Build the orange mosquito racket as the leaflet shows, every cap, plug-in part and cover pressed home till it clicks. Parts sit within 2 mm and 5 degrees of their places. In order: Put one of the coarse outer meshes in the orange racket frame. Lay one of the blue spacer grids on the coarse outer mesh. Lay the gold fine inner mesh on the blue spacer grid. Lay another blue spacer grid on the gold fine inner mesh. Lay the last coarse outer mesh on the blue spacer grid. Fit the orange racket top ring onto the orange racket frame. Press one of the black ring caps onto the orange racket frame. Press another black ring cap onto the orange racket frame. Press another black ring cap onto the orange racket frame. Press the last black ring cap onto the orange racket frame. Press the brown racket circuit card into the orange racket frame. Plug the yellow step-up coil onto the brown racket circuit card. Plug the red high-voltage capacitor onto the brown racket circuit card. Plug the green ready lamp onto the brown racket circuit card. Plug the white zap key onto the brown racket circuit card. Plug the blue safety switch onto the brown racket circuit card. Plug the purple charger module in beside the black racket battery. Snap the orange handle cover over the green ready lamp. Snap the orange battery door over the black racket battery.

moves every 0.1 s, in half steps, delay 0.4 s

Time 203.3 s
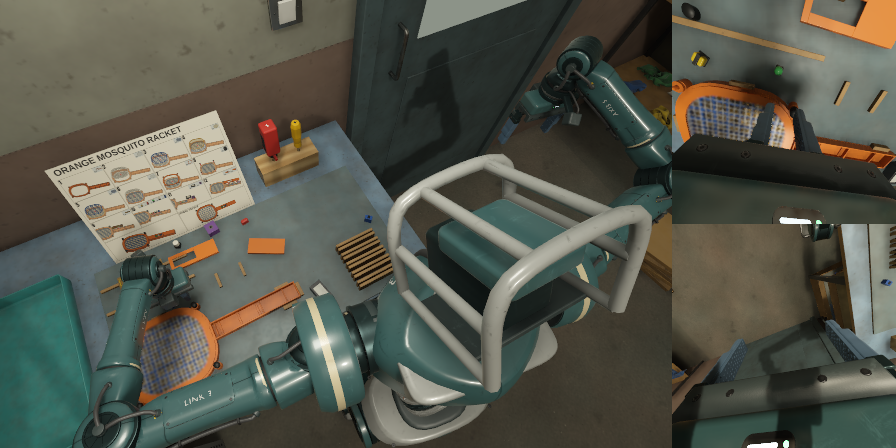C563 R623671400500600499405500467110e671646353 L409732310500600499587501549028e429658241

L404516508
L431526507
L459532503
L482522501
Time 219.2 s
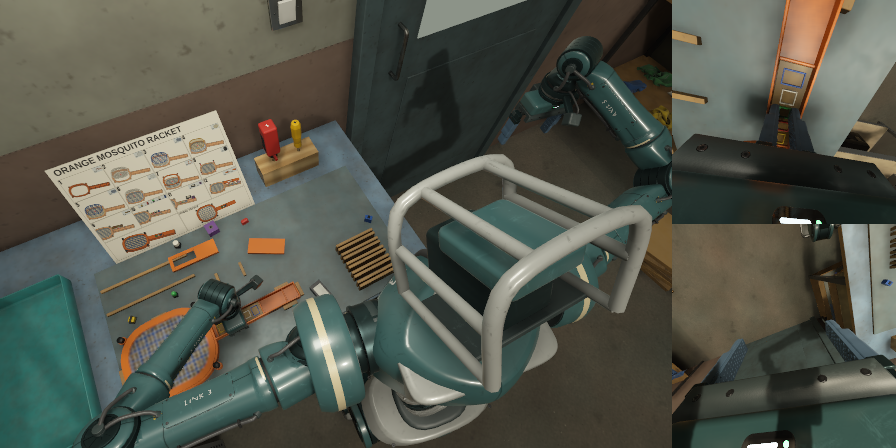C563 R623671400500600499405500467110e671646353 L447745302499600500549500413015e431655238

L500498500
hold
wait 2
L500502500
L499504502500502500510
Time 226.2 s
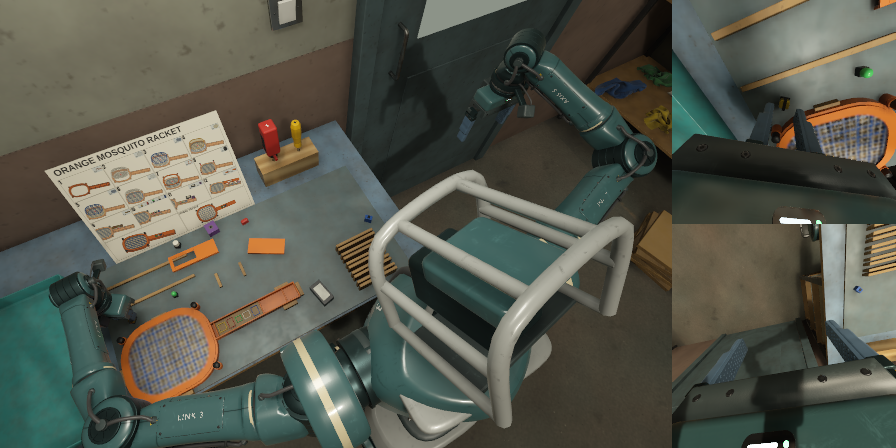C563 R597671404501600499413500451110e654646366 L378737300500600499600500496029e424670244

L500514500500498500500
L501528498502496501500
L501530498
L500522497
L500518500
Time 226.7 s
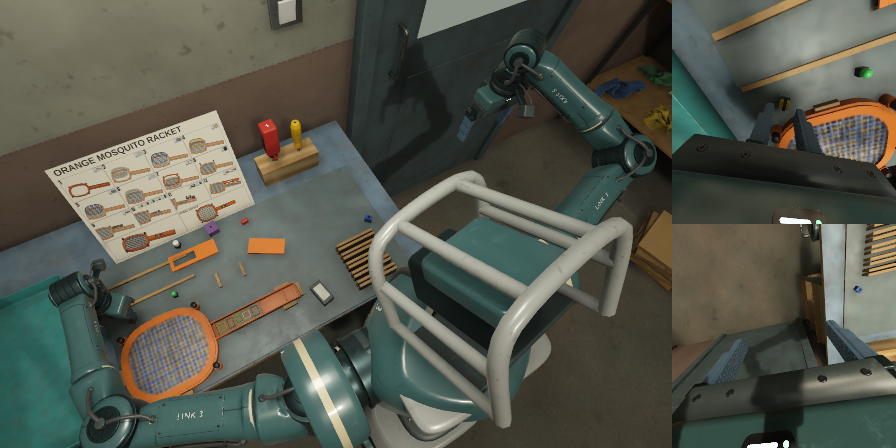C563 R597671404501600499413500451110e654646366 L378737300500600499600500496029e424669244

L500514500
L500508500
hold
hold
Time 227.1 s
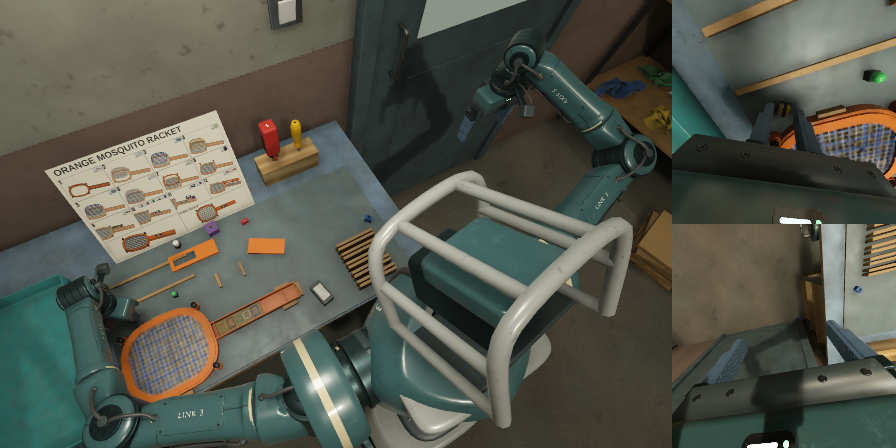C563 R597671404501600499413500451110e654646366 L378743300500600499600500498029e424671244

L500500500500500500471
hold
hold
hold
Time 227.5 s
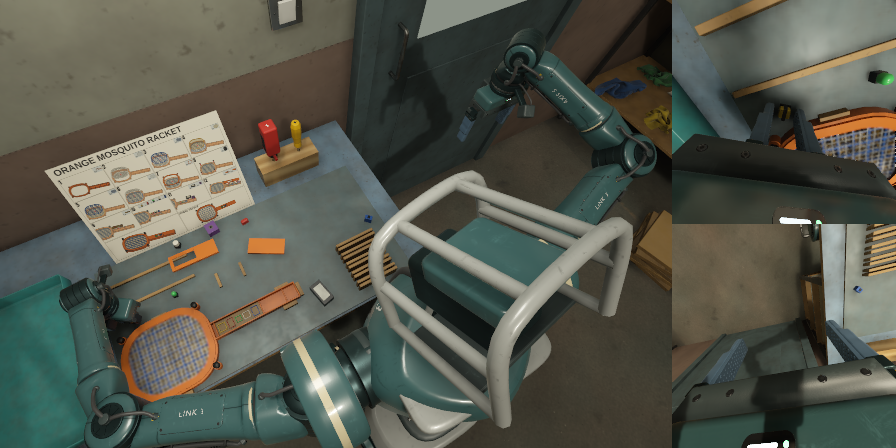C563 R597671404501600499413500451110e654646366 L378745300500600499600500498029e425672244

hold
hold
L500478500
L504456501500498500500
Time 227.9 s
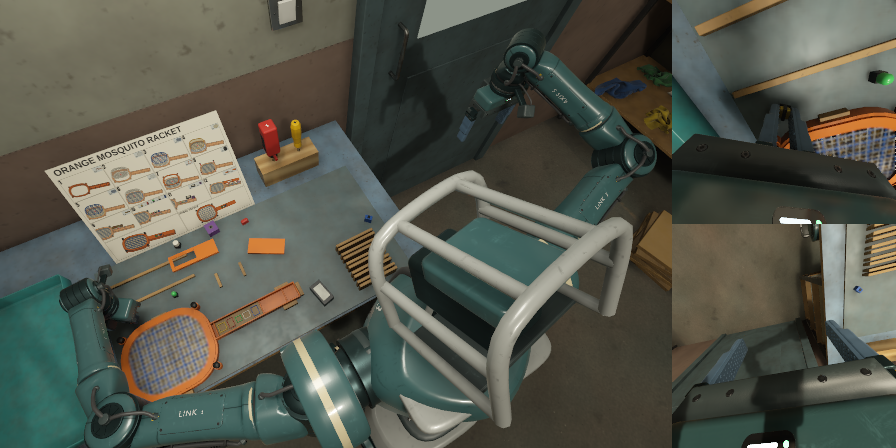C563 R597671404501600499413500451110e654646366 L378745300500600499600500498015e425672244

L518438499500494500500
L538436497498490499500
L563456494498484499500
L587482493500478500500
L599498491500474500500
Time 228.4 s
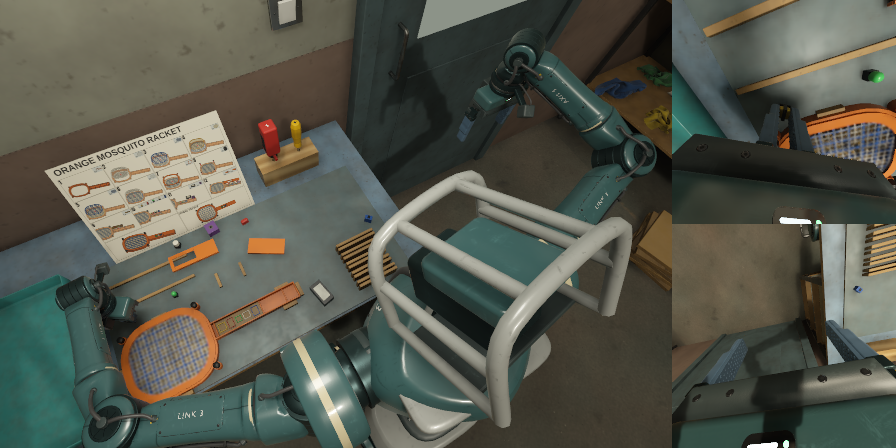C563 R597671404501600499413500451110e654646366 L378740300500600500600500499015e424670243

L597506490500474497500
L597510493500474497500
L599508491501474498500
L597508490500476500500
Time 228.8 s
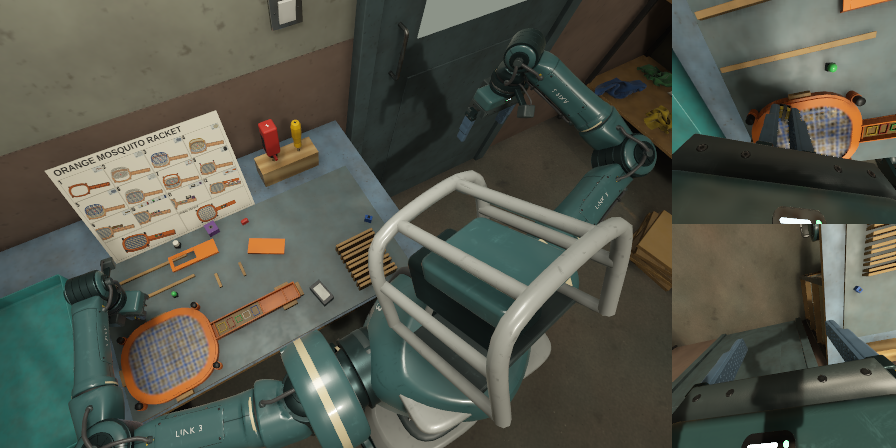C563 R597671404501600499413500451110e654646366 L392731299499600499599501511015e426666234

L597508493498476499500
L592510494500476497500
L582514493501478498500
L559524493500484500500
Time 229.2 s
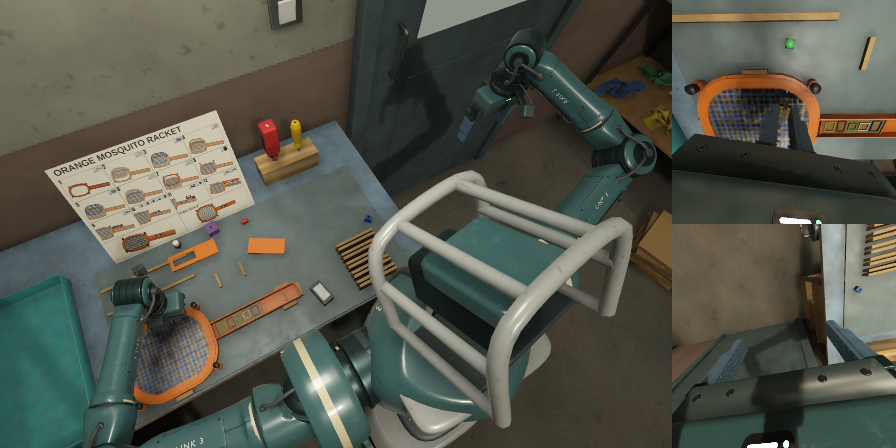C563 R597671404501600499413500451110e654646366 L413732298499600499595501530015e428664226

L534530496500490500500
L513522500
hold
hold
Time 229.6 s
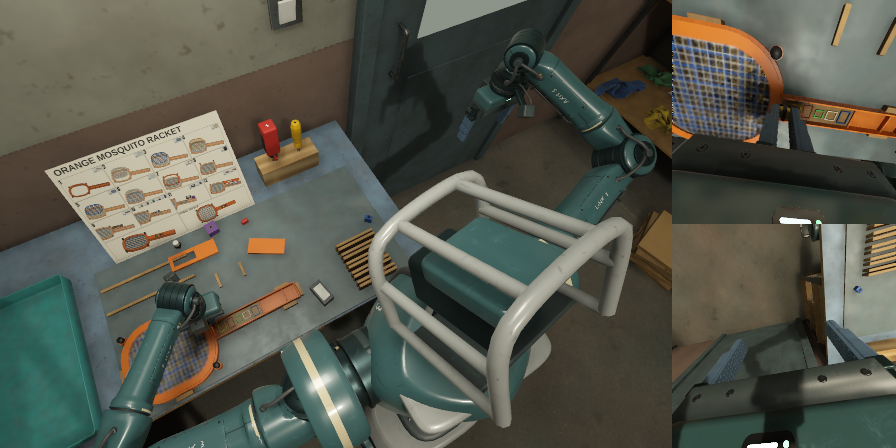C563 R597671404501600499413500451110e654646366 L433734297499600499589501546015e429664225

hold
hold
hold
hold
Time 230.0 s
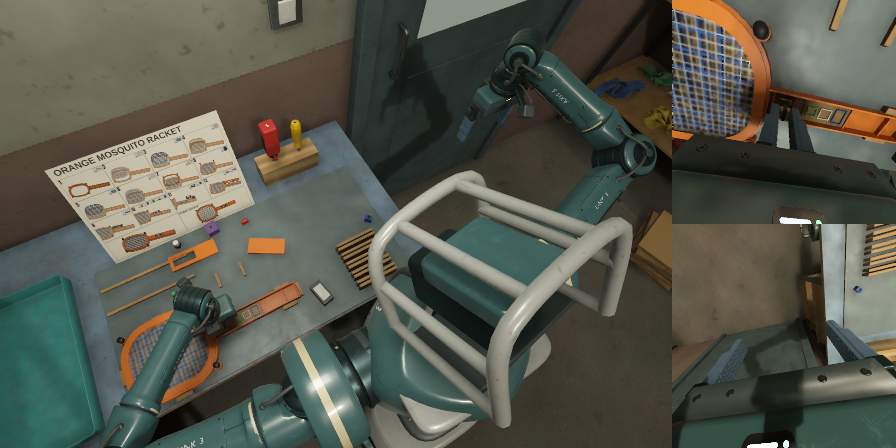C563 R597671404501600499413500451110e654646366 L437739297499600499587501550015e429665225

L500508500
L498518499500502497500
L498518499
L500514500
L502516501
L500520500
L500526500
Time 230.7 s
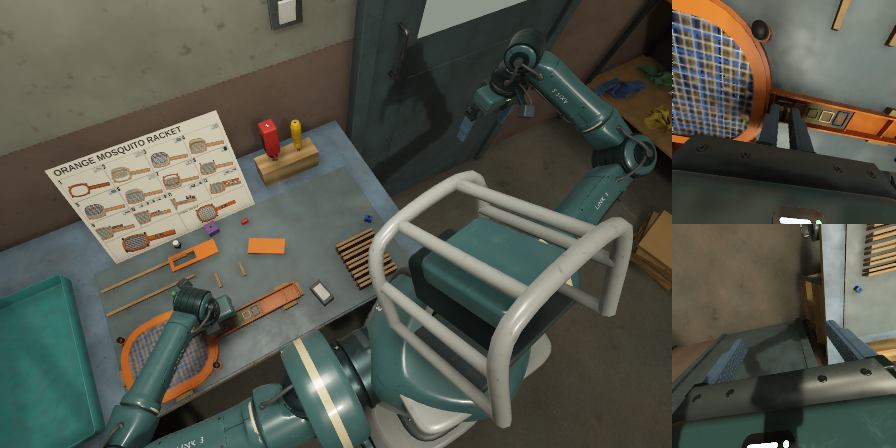C563 R597671404501600499413500451110e654646366 L437741296500600499587500549015e429665226

L501532498
hold
L500530500498500499500
hold
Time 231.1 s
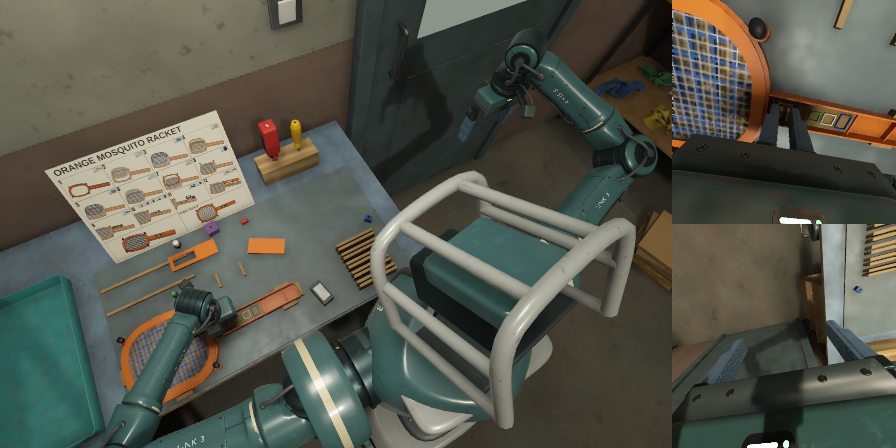C563 R598671404500600499413500451110e654646366 L437743297500600499587501549015e429666226

hold
hold
L500520500
L498510499
L500502500
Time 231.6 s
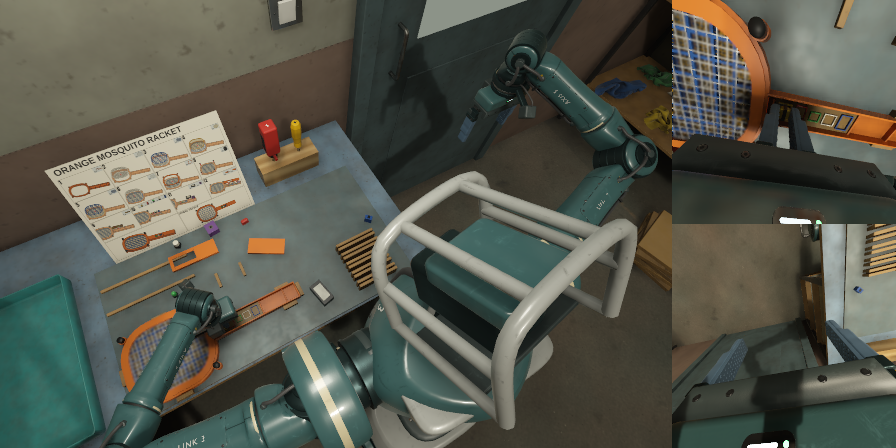C563 R598671404500600499413500451110e654646366 L437743297499600499587501549015e429666227

L500496500
L500494500
hold
hold
hold
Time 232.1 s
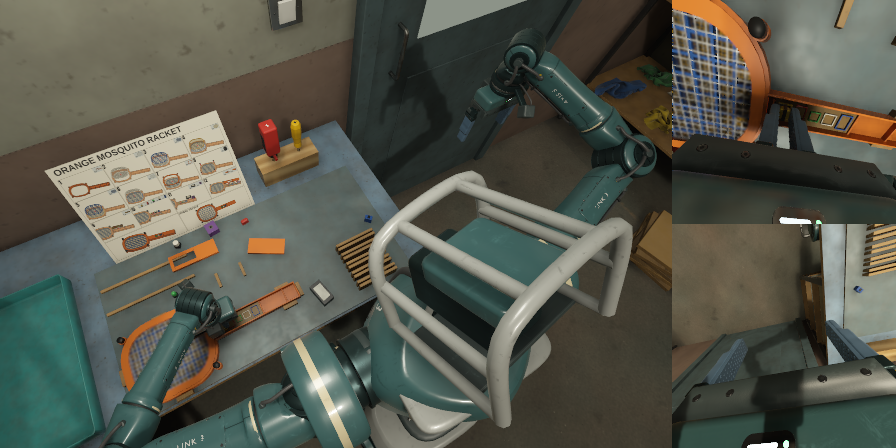C563 R597671404501600499413500451110e654646366 L437743297499600499587501549015e429666226

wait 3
L500502500
L500504500500500500510
L500504500500500500505
hold
hold
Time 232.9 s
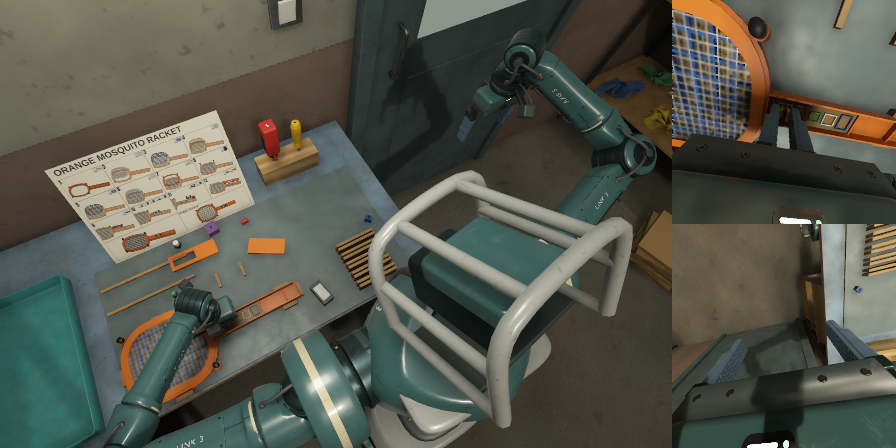C563 R597671404501600499413500451110e654646366 L437742297500600499587501549015e429666226

hold
hold
L500476500
L499454507500500500515
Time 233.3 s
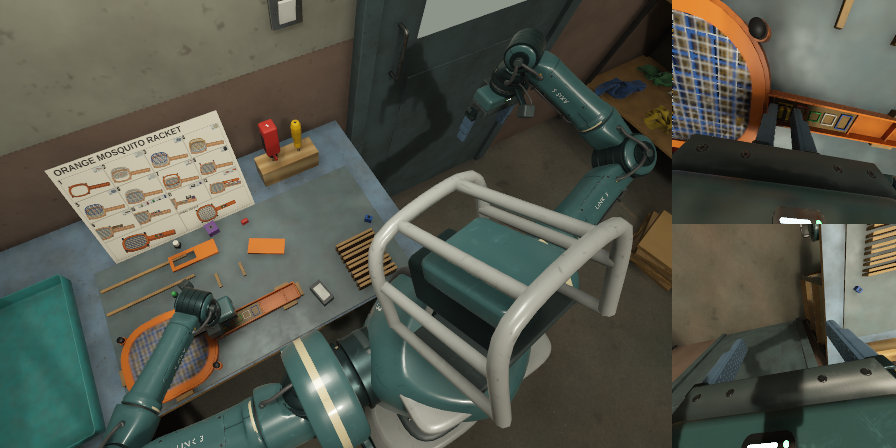C563 R597671404501600499413500451110e654646366 L437743297500600499587501549020e429666226

L501450534
L505458565500498500500e481512559
L507474587500496500500
L507486597500496500500
L507494600500496500500
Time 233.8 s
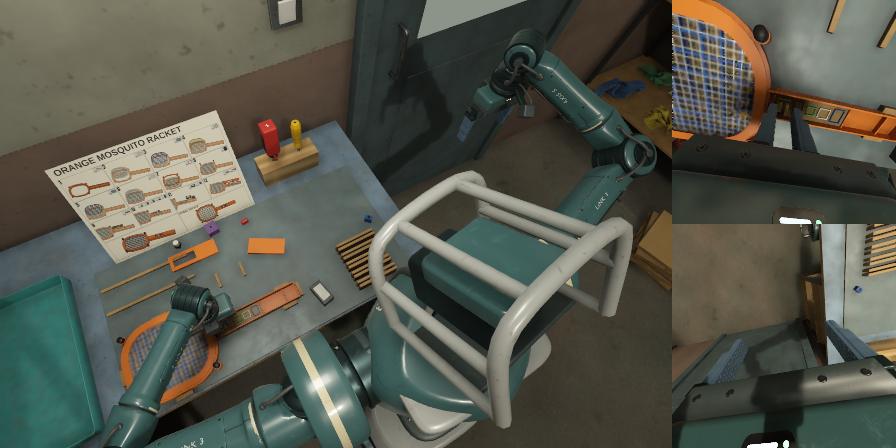C563 R597671404501600499413500451110e654646366 L437736298500600499587501549025e429665226

L508494603500496500500
L508498603500496500500
L508498603500496500500
L508500603502496501500
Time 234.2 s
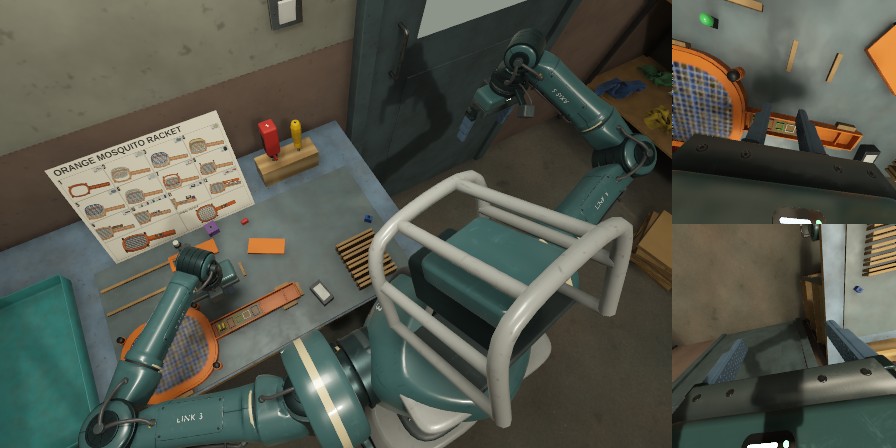C563 R597671404501600499413500451110e654646366 L438731317500600499586500551035e425669242

L506504602502496501500
L506506602
L507508600502496501500
L507512597502496501500
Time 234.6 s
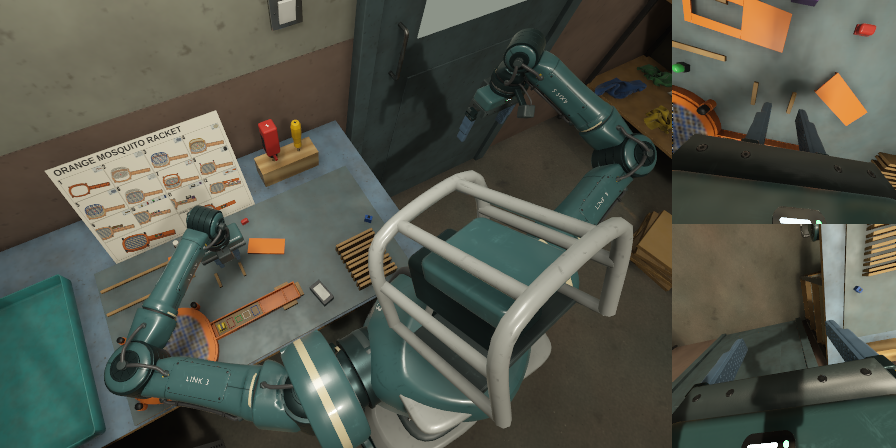C563 R597671404501600499413500451110e654646366 L439731340501600498584500554035e425674265

L506514589
L503524564502498501500
L500532536
L497524513
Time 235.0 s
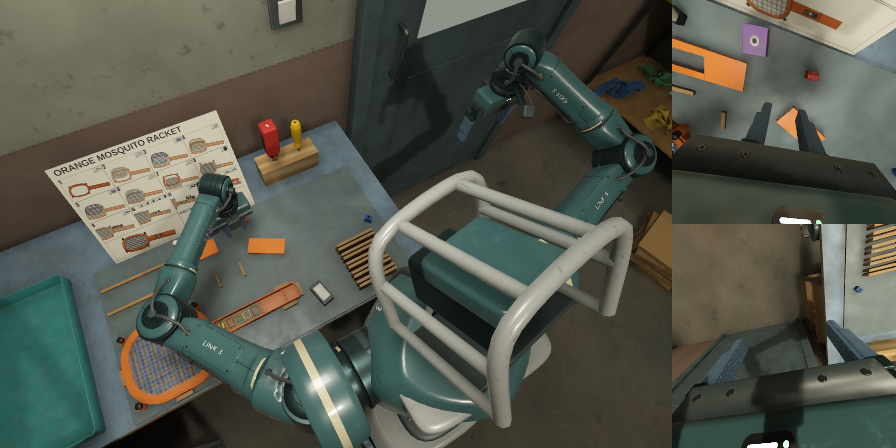C563 R597671404501600499413500451110e654646366 L440732363501600498582500557035e431676287

hold
hold
hold
hold
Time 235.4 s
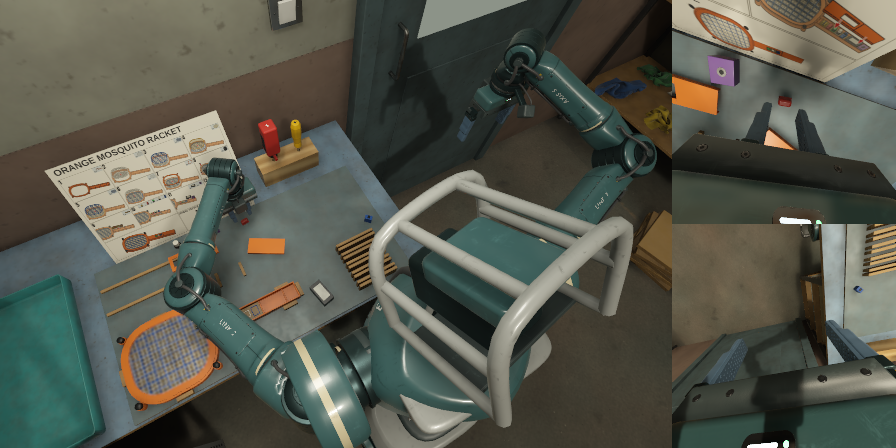C563 R597671404501600499413500451110e654646366 L441737374500600498582501558035e440677300

L502518501500494500500
L500534503500490500500
L499534502500492500500
L500522500
L503512500
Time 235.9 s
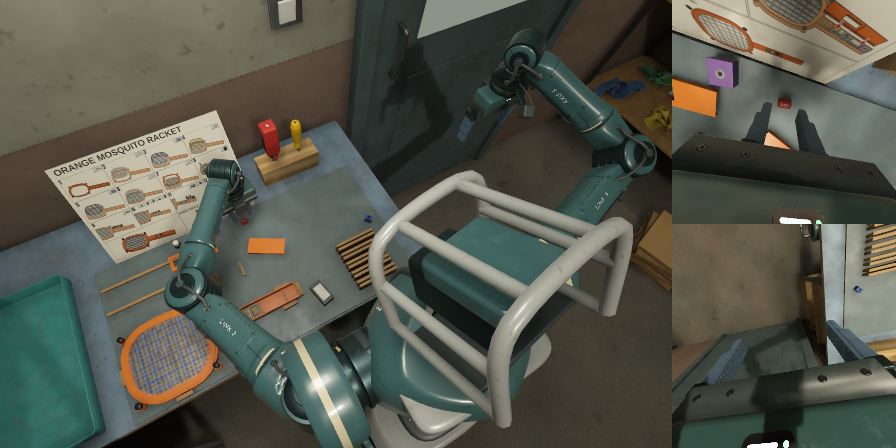C563 R597671404501600499413500451110e654646366 L441738374500600499582500557035e440677300

hold
L500500500
L500500500500500500465
hold
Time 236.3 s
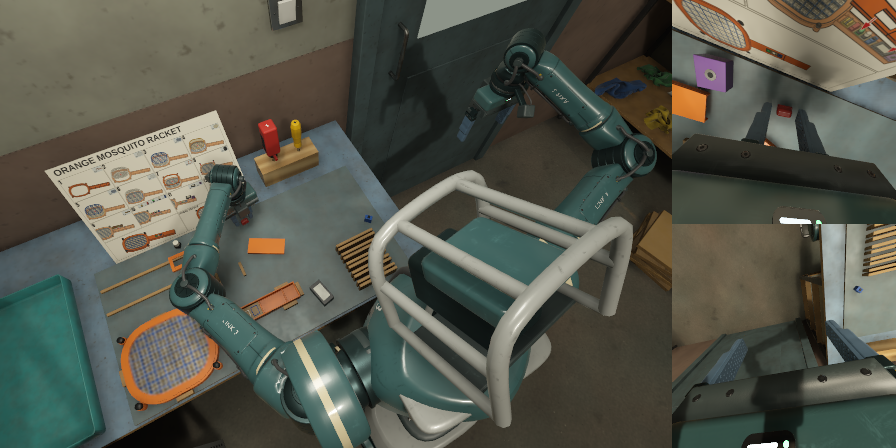C563 R597671404501600499413500451110e654646366 L441744375500600499579501562035e441680301

hold
hold
hold
hold
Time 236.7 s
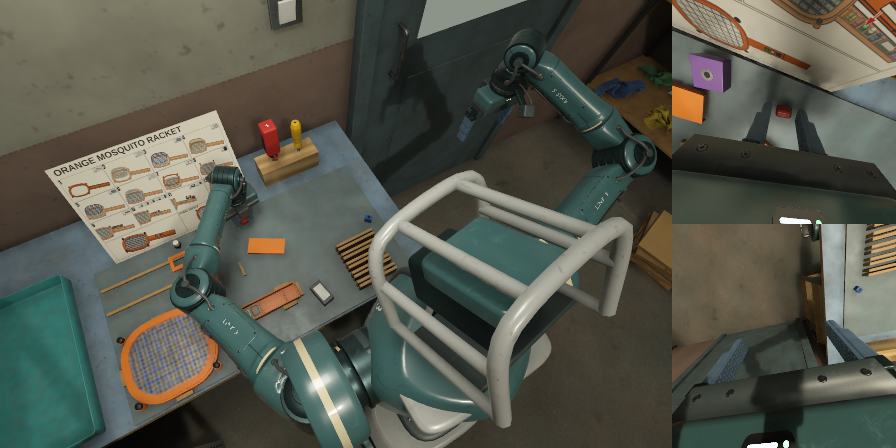C563 R597671404501600499413500451110e654646366 L441745375500600499579501562030e442681301

L500474500
L500448497500502500500
L499436482500512500500
L498442460500524500500
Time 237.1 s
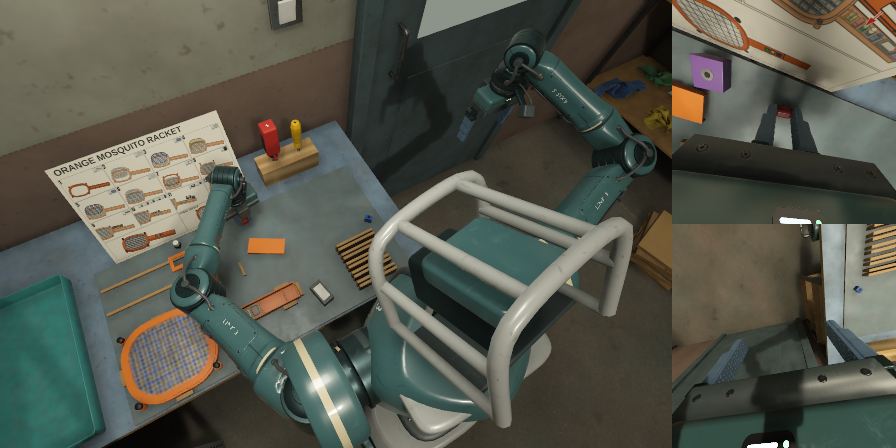C563 R597671404501600499413500451110e654646366 L441745375500600499579501562021e442681301

L498460450500532500500
L499482446500536500500
L501496444498538499500
L499502443498538499500
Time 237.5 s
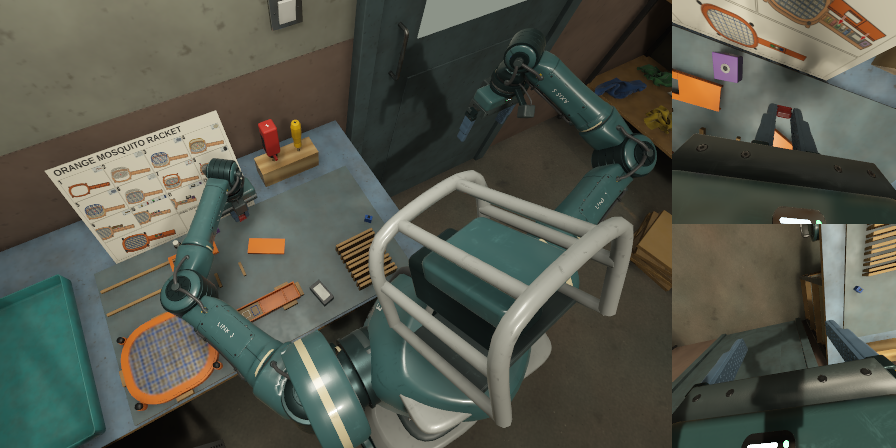C563 R597671404501600499413500451110e654646366 L441734372500600499583501556021e439677299

L499504443500536500500e475492447
L501504444500536500500
L501504444498538499500
L499504443498538499500
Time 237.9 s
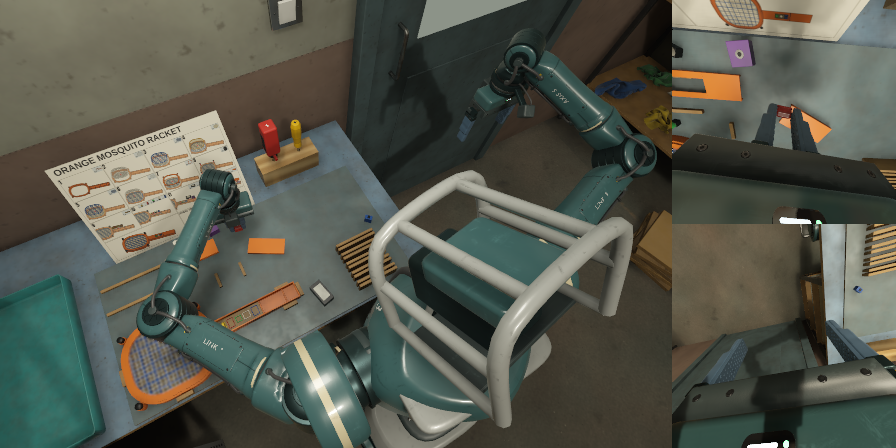C563 R597671404501600499413500451110e654646366 L441730360500600500595500532021e432675288

L499504443500536500500
L499504443500536500500
L499502443498538499500
L501502444498536499500
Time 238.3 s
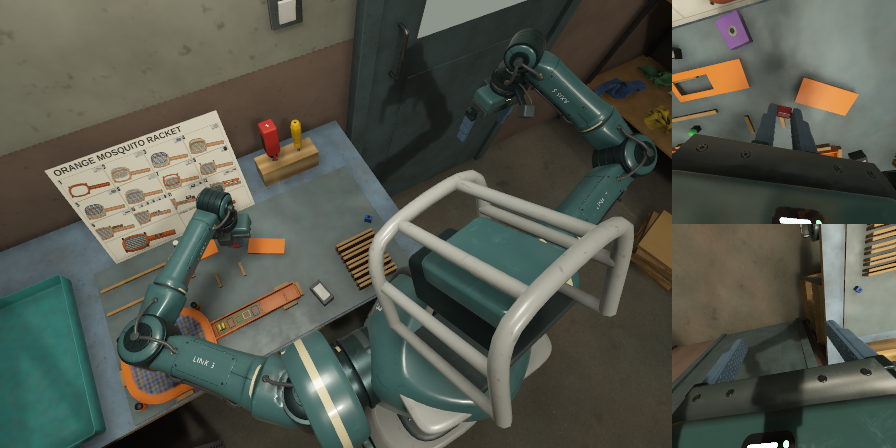C563 R597671404501600499413500451110e654646366 L442731348500600499600500504021e427673276

L501504444500536500500
L499504443500536500500
L499502443500538500500
L499502446500538500500
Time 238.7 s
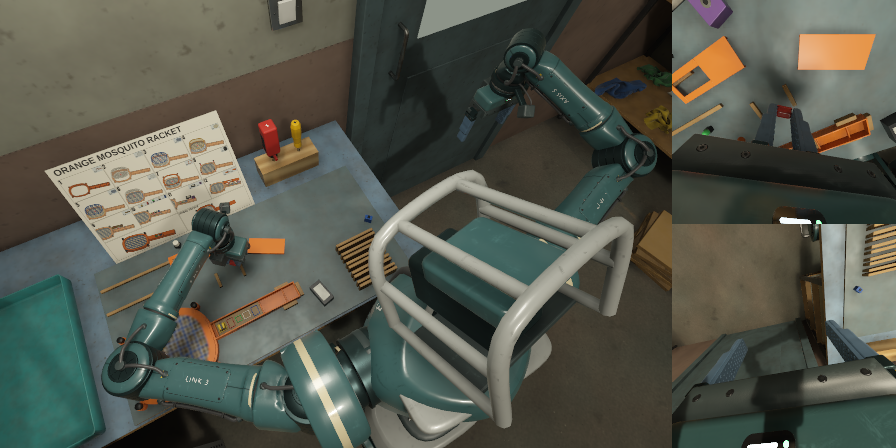C563 R597671404501600499413500451110e654646366 L442731335500600499597500476021e425672265

L499504446499536502500
L499504443497536500500
L499502443498536499500
L501502444500536500500
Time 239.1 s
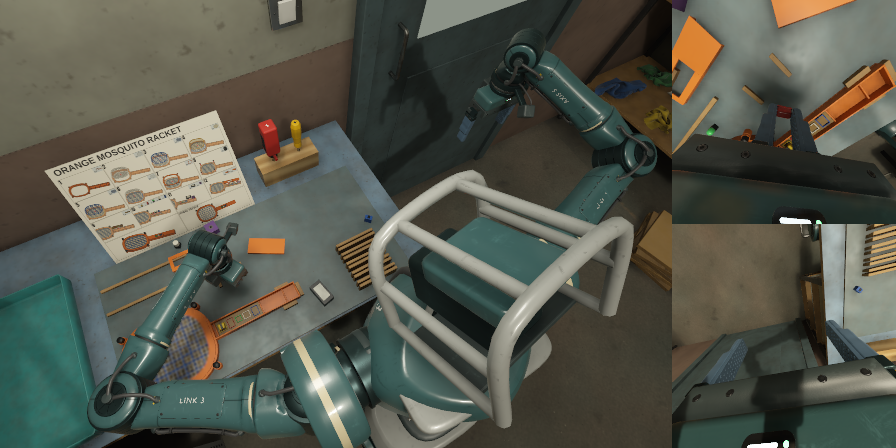C563 R597671404501600499413500451110e654646366 L442732323500600500586500449021e424671252

L501506444500536500500
L500512449498534499500
L500522462498526499500
L499530476500516500500
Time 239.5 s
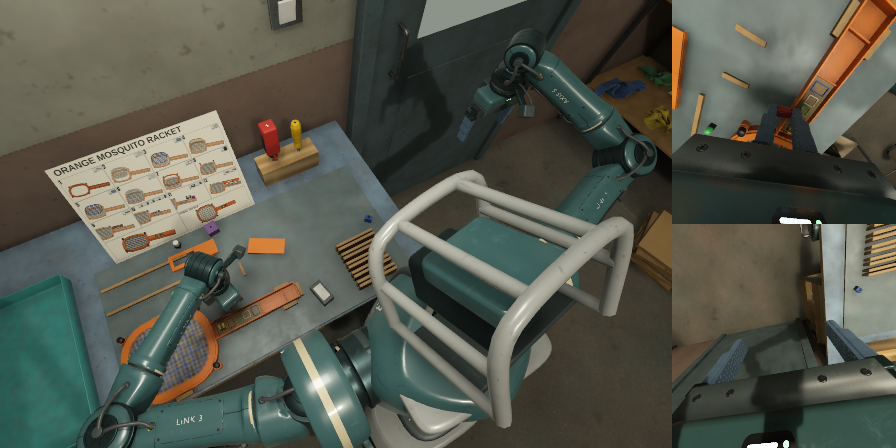C563 R597671404501600499413500451110e654646366 L442732310500600499569500427021e425668241

L499520489
L501506496500502500500
hold
hold
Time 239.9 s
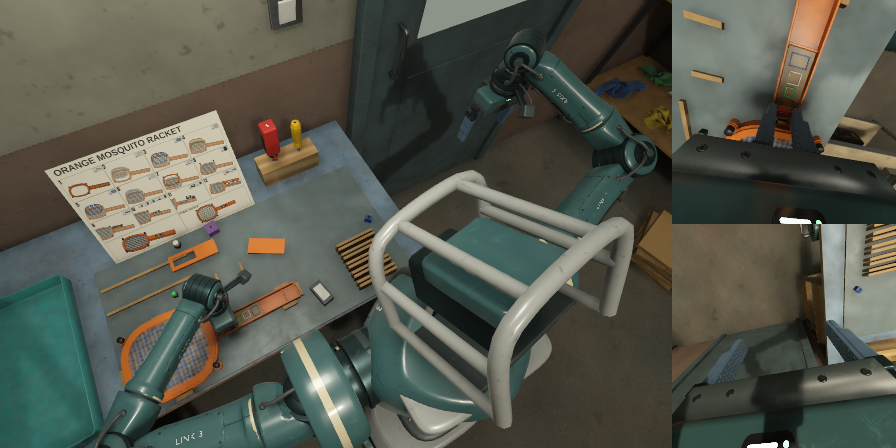C563 R597671404501600499413500451110e654646366 L442736301500600499551499414021e427666230

L499500502
hold
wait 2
L500508500
L502516501
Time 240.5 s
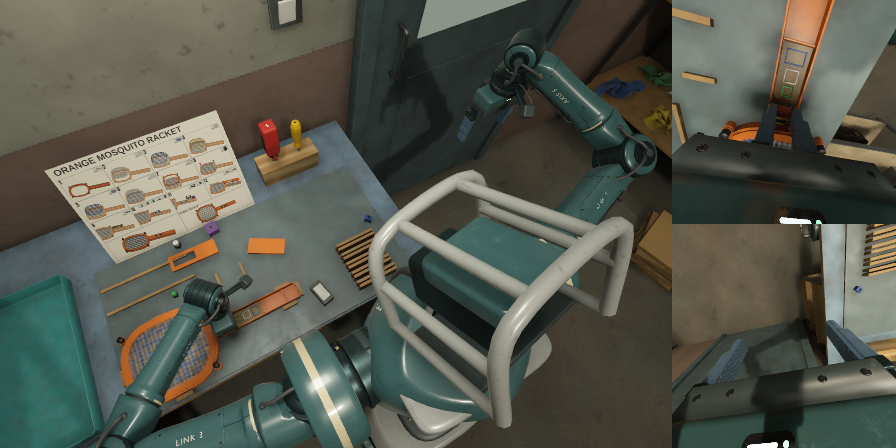C563 R597671404501600499413500451110e654646366 L442738300500600499549499413021e428666229

L500516500
L500512500
L500512500
L500514500
L499516502502500501500
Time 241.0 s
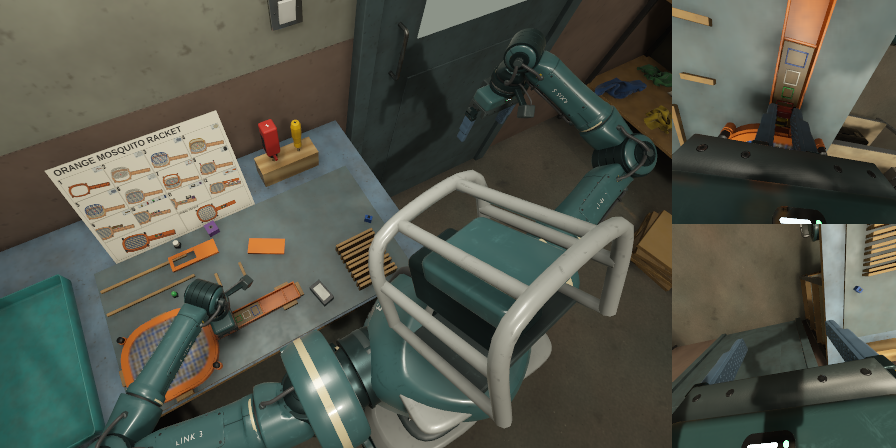C563 R597671404501600499413500451110e654646366 L442739300500600499549499413021e427666230

L499522502
L499528502500500500500
L499532502
L499532502
